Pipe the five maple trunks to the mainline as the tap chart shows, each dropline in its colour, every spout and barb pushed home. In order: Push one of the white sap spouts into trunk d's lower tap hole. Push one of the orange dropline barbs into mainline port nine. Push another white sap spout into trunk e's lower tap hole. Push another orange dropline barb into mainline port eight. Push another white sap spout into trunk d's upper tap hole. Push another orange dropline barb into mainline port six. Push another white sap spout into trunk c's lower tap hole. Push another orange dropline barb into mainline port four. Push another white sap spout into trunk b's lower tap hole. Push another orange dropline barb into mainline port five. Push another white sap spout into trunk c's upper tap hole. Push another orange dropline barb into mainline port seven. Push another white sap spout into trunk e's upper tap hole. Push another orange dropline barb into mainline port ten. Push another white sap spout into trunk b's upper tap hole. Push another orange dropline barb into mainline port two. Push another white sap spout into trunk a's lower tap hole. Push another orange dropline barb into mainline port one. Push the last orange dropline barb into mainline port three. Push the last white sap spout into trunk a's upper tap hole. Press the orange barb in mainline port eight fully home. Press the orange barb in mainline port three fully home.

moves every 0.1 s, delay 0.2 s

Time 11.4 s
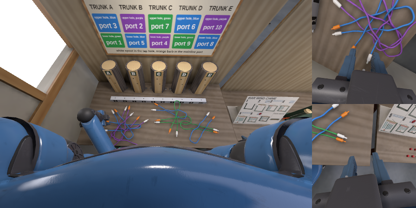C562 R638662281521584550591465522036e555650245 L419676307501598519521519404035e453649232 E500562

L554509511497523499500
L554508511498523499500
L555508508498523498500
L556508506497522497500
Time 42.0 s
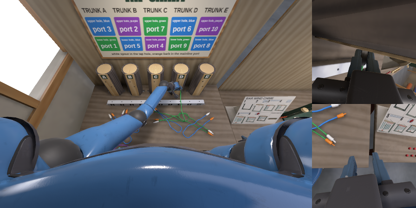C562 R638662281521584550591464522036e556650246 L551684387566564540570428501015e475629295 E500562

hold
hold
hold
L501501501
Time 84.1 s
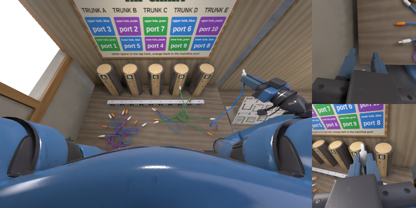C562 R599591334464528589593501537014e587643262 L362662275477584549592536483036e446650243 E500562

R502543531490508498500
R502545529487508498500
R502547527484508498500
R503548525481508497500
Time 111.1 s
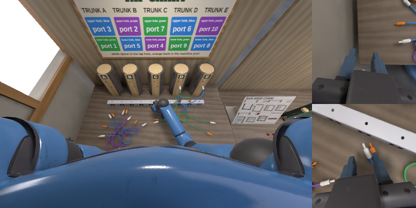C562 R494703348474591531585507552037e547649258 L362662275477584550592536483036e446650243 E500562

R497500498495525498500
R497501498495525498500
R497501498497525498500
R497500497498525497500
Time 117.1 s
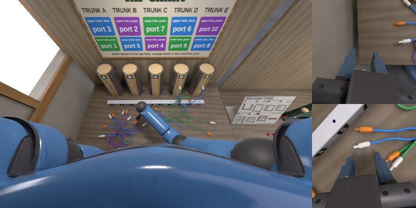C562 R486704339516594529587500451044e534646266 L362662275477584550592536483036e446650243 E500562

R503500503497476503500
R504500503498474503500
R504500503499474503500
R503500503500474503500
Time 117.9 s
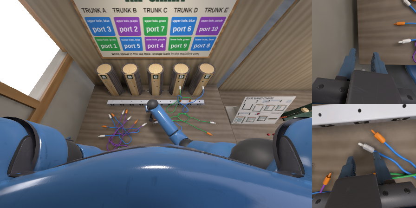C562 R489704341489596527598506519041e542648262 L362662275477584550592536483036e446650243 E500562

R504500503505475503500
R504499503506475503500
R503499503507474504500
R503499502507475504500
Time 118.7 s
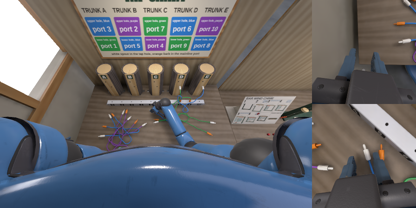C562 R491703344460589522556505583038e548649258 L362662275477584550592536483036e446650243 E500562

R500499501502496501500
hold
hold
hold
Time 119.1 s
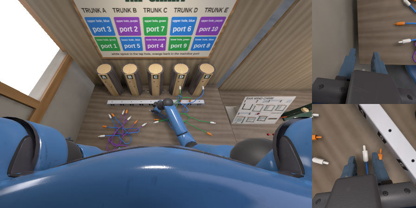C562 R492703344455587521543500590035e549649258 L362662275477584550592536483036e446650243 E500562

hold
R499508500500501499500
R497516500499502499497
R496520500499503499500
R497522501500503499500
R498521500500502499500
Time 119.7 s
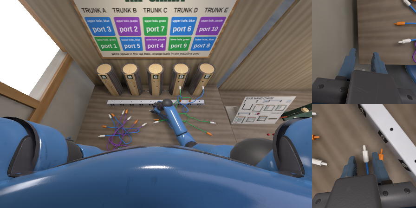C562 R491707344456587522544500590035e549649258 L362662275477584550592536483036e446650244 E500562

R499517500
R500513500
R501509500500500500468
R501504501
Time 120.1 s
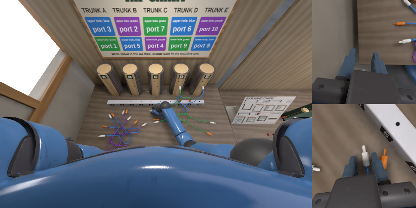C562 R490716344457588523547500588032e548649260 L362662275477584550592536483036e446650243 E500562

R501501502
hold
hold
hold
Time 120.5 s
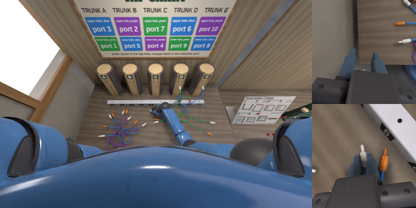C562 R490718345457588523547500588014e547649261 L362662275477584550592536483036e446650244 E500562

R500491500
R501480500499500500500
R502471498495500503500
R505465496490500507500
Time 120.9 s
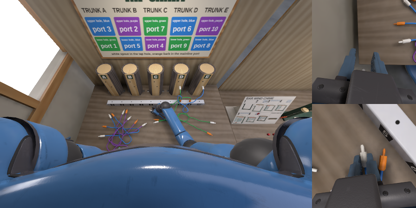C562 R490715345457588522547500588014e548649260 L362662275477584550592536483036e446650243 E500562

R508459494485500510500
R510455493481501513500
R512453492481500514500
R513454490485499515500
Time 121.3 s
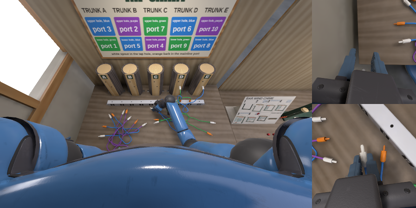C562 R493699343448585508547521586014e549649262 L362662275477584550592536483036e446650244 E500562

R515453489491498517500
R518452486497498519500
R521452484503498521500
R523453483508498522500
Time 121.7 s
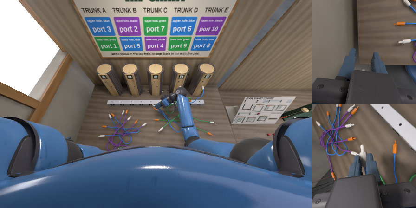C562 R500679338429570492537546581014e551648265 L362662275477584550592535482036e446650243 E500562

R523454483511499522500
R522454484512500521500
R520452485512499520500
R518450486512499519500
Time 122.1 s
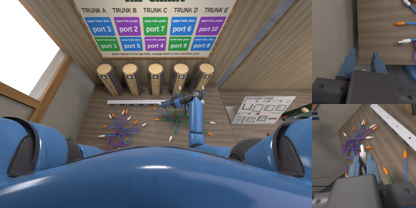C562 R510658332411545498521545587014e555650257 L362662275477584550592536483036e446650244 E500562

R516448488512498516500
R513447490512498513500
R508446492511497511500
R505446494511497509500
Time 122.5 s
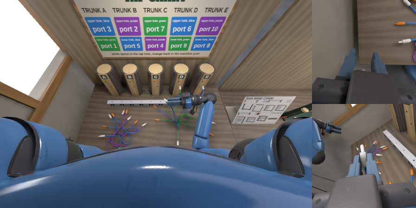C562 R518636326402521503510532594014e556650251 L362662275477584550592536483036e446650243 E500562

R503446495511497507500
R502447496511497506500
R501446497510497506500
R501446497509497506500
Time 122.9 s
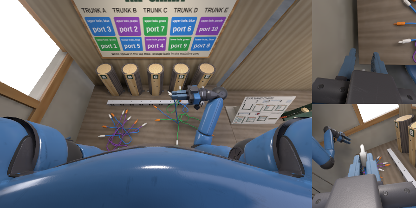C562 R520613323400510501502517599014e558650257 L362662275477584550592536483036e446650243 E500562

R501447497508498505500
R501447497506499504500
R500447498505499503500
R500448499
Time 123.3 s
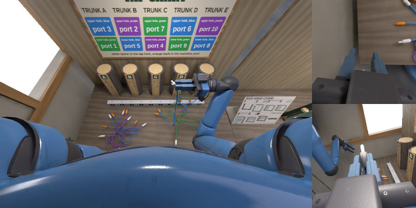C562 R520589322400502498498504600014e562647269 L362662275477584550592536483036e446650243 E500562

R500448500502500501500
R500448500
R500448500
R500448500
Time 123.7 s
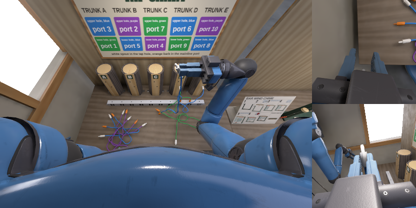C562 R520566322400501498498500600014e568639287 L362662275477584550592536483036e446650243 E500562

R500451500
R500456499
R500467499
R500479500
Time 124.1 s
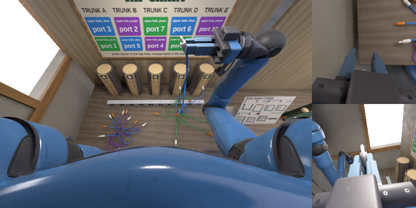C562 R520544321400501498497500600014e574624307 L362662275477584550592536483036e446650243 E500562

R500490500
hold
hold
hold
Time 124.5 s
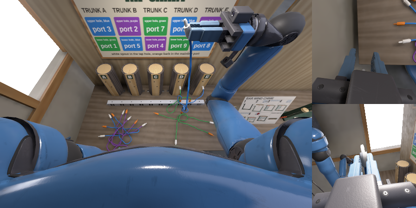C562 R520536321400500498498500600014e576615314 L362662275477584550592536483036e446650243 E500562

hold
hold
hold
hold
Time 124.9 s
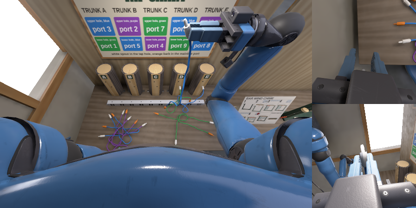C562 R520536321400500498498500600014e576615314 L362662275477584550592536483036e446650243 E500562

hold
hold
hold
hold
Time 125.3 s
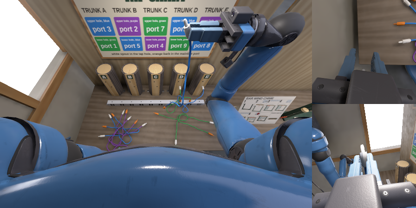C562 R520536321400500498498500600014e576615314 L362662275477584550592536483036e446650243 E500562

hold
hold
hold
hold
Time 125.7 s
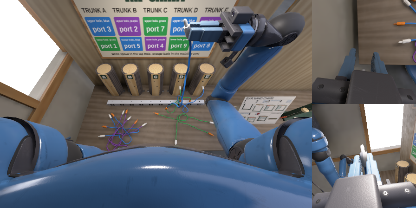C562 R520536321400500498498500600014e576615314 L362662275477584550592536483036e446650243 E500562

hold
hold
hold
hold
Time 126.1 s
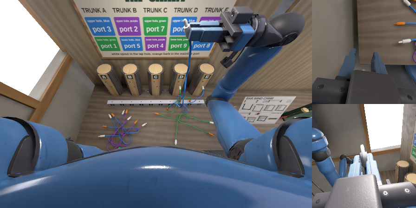C562 R520536321400500498498500600014e576615314 L362662275477584550592536483036e446650243 E500562

hold
hold
hold
hold
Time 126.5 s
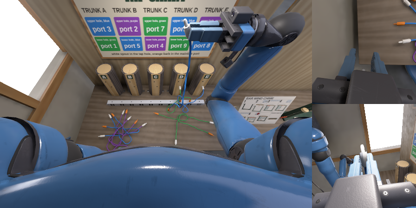C562 R520536321400500498498500600014e576615314 L362662275477584550592536483036e446650243 E500562

hold
hold
hold
hold
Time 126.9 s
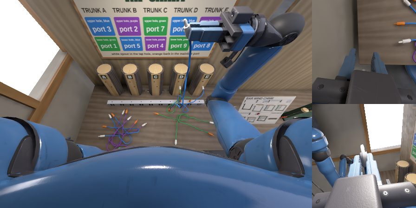C562 R520536321400500498498500600014e576615314 L362662275477584550592536483036e446650243 E500562

hold
hold
hold
hold
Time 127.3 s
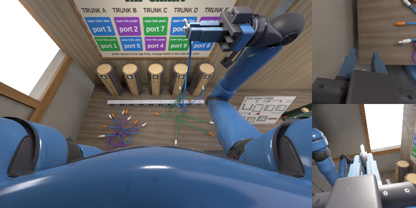C562 R520536321400500498498500600014e576615314 L362662275477584550592536483036e446650243 E500562

hold
hold
hold
hold
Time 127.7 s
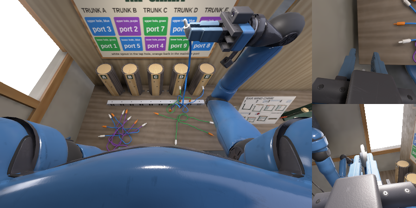C562 R520536321400500498498500600014e576615314 L362662275477584550592536483036e446650243 E500562

hold
hold
hold
hold
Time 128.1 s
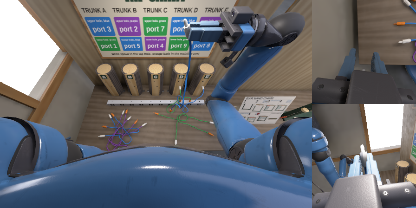C562 R520536321400500498498500600014e576615314 L362662275477584550592536483036e446650243 E500562

hold
hold
hold
hold
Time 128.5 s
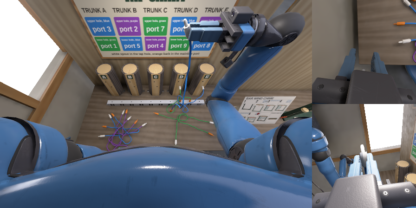C562 R520536321400500498498500600014e576615314 L362662275477584550592536483036e446650243 E500562

hold
hold
hold
hold
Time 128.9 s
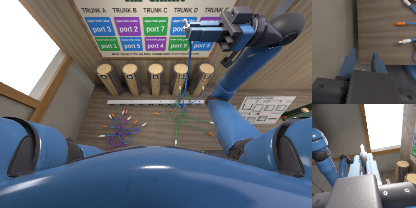C562 R520536321400500498498500600014e576615314 L362662275477584550592536483036e446650243 E500562

hold
R491504498498499499500
R481510496496498498500
R468518493494497497500
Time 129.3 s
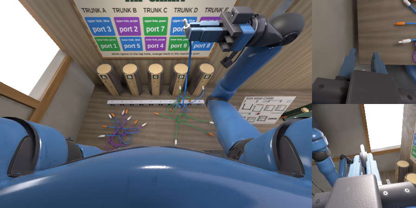C562 R520537321400501498498500600014e576615314 L362662275477584550592536483036e446650243 E500562

R457524491492496495500
R451527489491496494500
R448528488490496494500
R448529488490496494500
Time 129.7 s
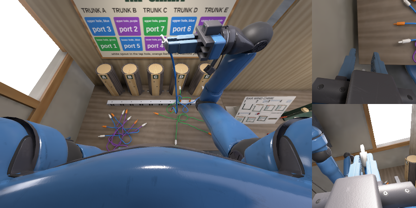C562 R504545318400506492492511599014e564620312 L362662275477584549592536483036e446650243 E500562

R449530488490496493500
R455535493489498491500
R465540501488502489500
R488539513490508488500
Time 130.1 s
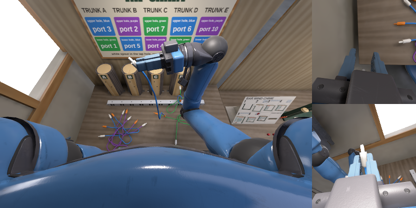C562 R482559312402514484488527596014e545627305 L362662275477584549592536483036e446650243 E500562

R511536523493513488500
R527532529495515490500
R532530530496516491500
R533529530497517492500
